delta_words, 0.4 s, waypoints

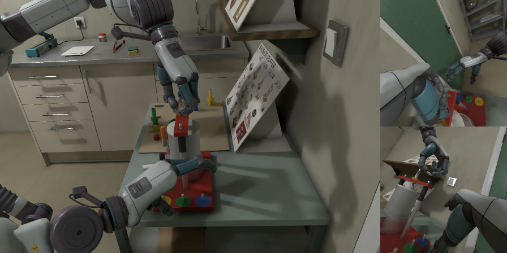R -33 446 480, 55 67 49, 64 -72 26, 119, tips 21 -14 152, 30 130 154, 6 130 154. L -41 310 606, 0 100 1, -61 0 79, 6, tips 24 -37 134, 27 -74 136, 9 -54 84. Base. Camera 1419, -3 51 86, 100 6 0

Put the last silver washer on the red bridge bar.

R left 1 away 1 tipaway 0t500500500i500500500m500500500 L right 4 down 24 near 12 tipaway 0 close 6t500496498i501504498m500499498 B501500500
